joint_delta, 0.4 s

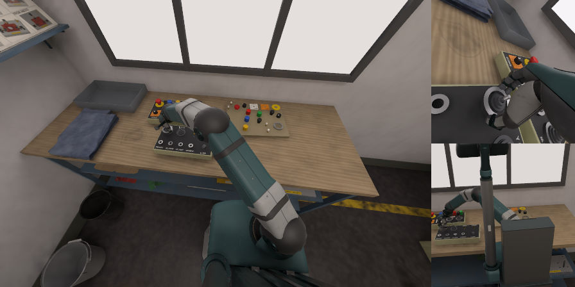R joints -45 55 70 18 2, 559 526 77, -1 2 -100, 72 69 0, 53, tips 15 11 124, 24 79 126, 6 78 125. Torso joints 607. Base. Camera 11 180 747, 57 5 -82, 9 -100 0

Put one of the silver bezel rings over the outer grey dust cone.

R500513499488500485t503527495i498485498m500487497 B500500500
